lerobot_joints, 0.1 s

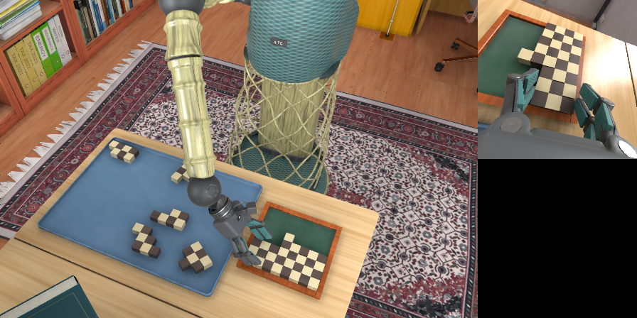R joints 113 -5 22 75 40 -35 72, 863 178 46, 2 67 -75, 100 -3 0, 76. Torso joints 632. Camera 1443 337 1057, -63 -24 -74, -37 93 2
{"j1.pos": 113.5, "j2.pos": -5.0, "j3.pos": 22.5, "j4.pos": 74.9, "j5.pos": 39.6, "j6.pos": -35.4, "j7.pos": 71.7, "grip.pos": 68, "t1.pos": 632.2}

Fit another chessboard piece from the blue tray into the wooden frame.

{"j1.pos": 113.5, "j2.pos": -5.0, "j3.pos": 22.5, "j4.pos": 74.8, "j5.pos": 39.6, "j6.pos": -35.4, "j7.pos": 71.7, "grip.pos": 77, "t1.pos": 632.2}
